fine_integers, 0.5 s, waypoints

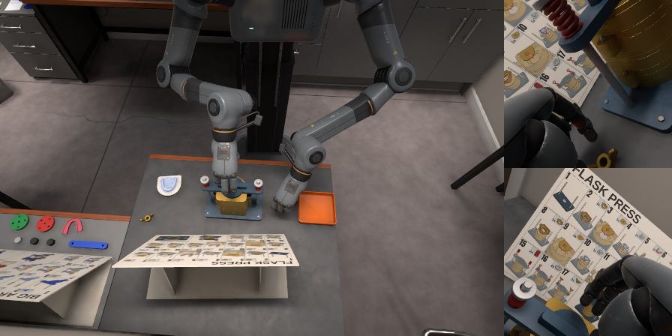R 543 -134 192, 2 0 -100, 100 -6 2, 40, tips 17 18 124, 26 75 124, 6 75 124, -13 40 67. L 554 25 41, 0 0 -100, -84 55 0, 18, tips 17 -22 123, 26 -70 125, 6 -44 75, -13 -40 67. Base. Camera 931 -73 926, -50 0 -86, 0 100 0
54337,-13408,19163,22806,21442,219,3989,1652,1839,12351,2611,7503,12426,560,7453,12430,-1311,4033,6666,55392,2517,4057,-14927,27586,31,1808,1655,-2228,12327,2561,-6989,12470,560,-4383,7465,-1310,-4012,6653,0,0,0

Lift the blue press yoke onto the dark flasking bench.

54425,-13458,16698,22811,21447,279,2487,1660,2685,12351,2588,6866,12425,560,6763,12430,-1314,4044,6667,55389,2513,4048,-14927,27587,36,1755,1696,-2205,12326,2582,-6955,12469,560,-4355,7434,-1325,-4043,6580,-1,0,3
